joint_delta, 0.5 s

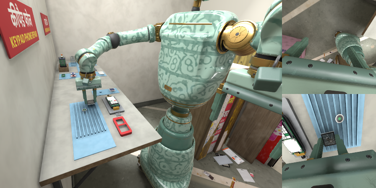R joints 84 22 -94 73 -126 93 -63, 548 -131 33, 0 0 -100, 100 -5 0, 34. L joints 22 96 -13 123 131 -108 66, 342 427 198, 0 0 -100, 0 -100 0, 110. Torso joints 348. Base. Camera 650 499 373, -49 -76 -43, -86 51 8

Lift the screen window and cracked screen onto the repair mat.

R491495499487497489499490 L500499501499500499500500 B500500500
